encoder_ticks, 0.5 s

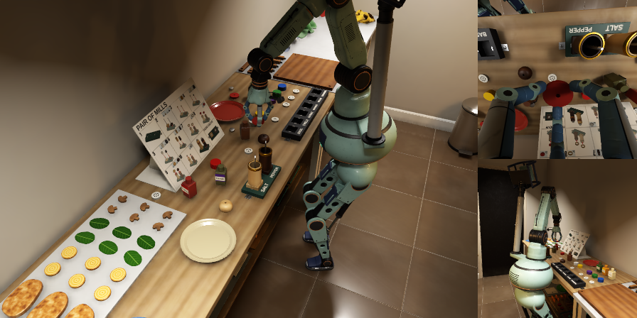R joints -27 10 115 -4 48 -4, 366 181 197, 0 -1 -100, 83 55 0, 43, tips 0 -28 147, 26 15 146, -27 16 146. Torso joints 294. Base. Camera 377 1540 1088, 4 -78 -63, -100 -4 -1
1746,2167,3360,1997,2597,1999,43,0,-28,147,26,15,146,-27,16,146,294,0,0,2048

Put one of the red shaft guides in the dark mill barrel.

1631,2228,3289,1993,2616,2081,29,0,-19,143,13,7,141,-14,8,142,294,0,0,2048
